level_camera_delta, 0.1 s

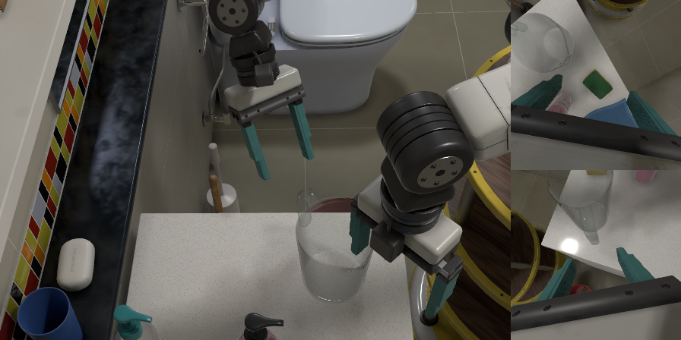R -6 882 673, 23 86 -45, -88 -1 -47, 70. L 130 781 412, 0 100 0, 68 0 -73, 110. Camera 1892, -5 80 60, 100 6 0

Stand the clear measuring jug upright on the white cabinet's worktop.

R486477528509500504500 L500500500500500500500
